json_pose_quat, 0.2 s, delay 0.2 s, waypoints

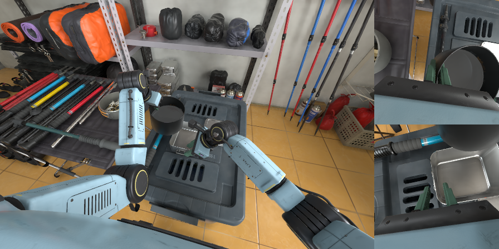R 437 94 501, 5 57 -82, 100 -3 4, 32. L 557 279 604, 47 -3 -88, -10 -99 -2, 8. Camera 98 19 1049, 65 16 -74, 24 -97 0
{"right": {"position": [0.437, 0.094, 0.501], "rotation": [0.195, -0.679, -0.669, -0.229], "gripper": 0.032}, "left": {"position": [0.557, 0.279, 0.604], "rotation": [0.003, 0.969, -0.052, 0.241], "gripper": 0.008}}

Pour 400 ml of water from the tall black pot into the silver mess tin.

{"right": {"position": [0.437, 0.094, 0.493], "rotation": [0.194, -0.679, -0.669, -0.230], "gripper": 0.023}, "left": {"position": [0.557, 0.279, 0.616], "rotation": [-0.040, 0.965, -0.063, 0.251], "gripper": 0.001}}
